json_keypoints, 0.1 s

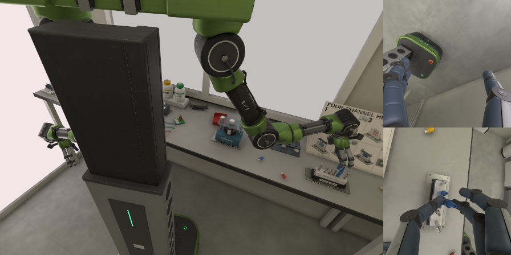R 254 -836 988, -33 -40 -86, -94 4 34, 16, tips 0 -12 145, 12 30 146, -12 13 148. L 195 548 765, -4 -24 -97, 87 47 -15, 126, tips 0 75 145, 12 -74 147, -12 -74 147. Base. Camera -487 -251 1663, 77 13 -63, 19 -98 4
{"right": {"points": [293.2, -787.3, 1090.8, 270.7, -836.3, 982.1, 237.2, -834.8, 994.2], "thumb": [0.0, -11.5, 145.2], "index": [11.5, 29.6, 146.4], "middle": [-11.5, 12.8, 148.4]}, "left": {"points": [199.9, 576.8, 881.0, 258.7, 582.6, 753.5, 132.0, 513.3, 775.7], "thumb": [0.0, 75.2, 145.4], "index": [11.5, -74.1, 146.5], "middle": [-11.5, -74.1, 146.5]}, "base": [0.0, 0.0, 0.000]}

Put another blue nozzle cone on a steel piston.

{"right": {"points": [293.9, -787.7, 1088.9, 264.1, -836.0, 982.6, 244.3, -835.1, 989.8], "thumb": [0.0, -9.4, 144.9], "index": [11.5, 29.8, 146.4], "middle": [-11.5, 8.4, 146.8]}, "left": {"points": [200.0, 576.9, 880.9, 258.8, 582.7, 753.4, 132.0, 513.4, 775.6]}, "base": [0.0, 0.1, 0.000]}
